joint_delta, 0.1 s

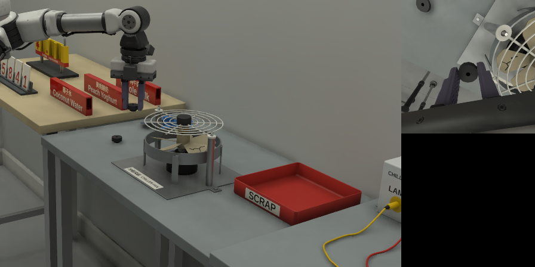R joints -35 107 76 107 70 98 -99, 664 -166 154, 0 0 -100, 41 -91 0, 29. Torso joints 544. Camera -665 -1216 667, 80 50 -33, 55 -84 5

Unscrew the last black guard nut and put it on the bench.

R438466509538529495580489
